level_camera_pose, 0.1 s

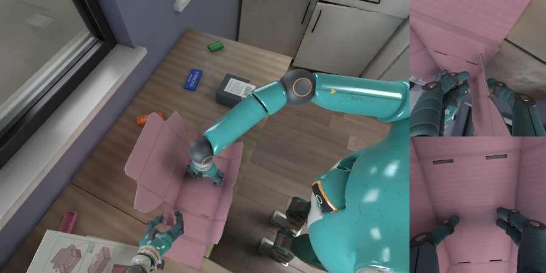R -32 805 256, 1 100 -1, 95 -1 -32, 66, tips 0 -42 145, 12 42 147, -12 41 147. L -144 762 110, 19 69 70, -98 19 8, 31, tips 0 25 146, 12 -23 147, -12 -23 146. Base. Camera 824, -4 88 47, 100 4 0
R492701314501600499595499468066t500500500i500500500m500500500 L464691277519569570402519508031t500500500i500500500m500500500 B500500500

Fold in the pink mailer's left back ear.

R492703314500600499595500468065t500500501i500497501m500499501 L470691281515579559402505519030t500499500
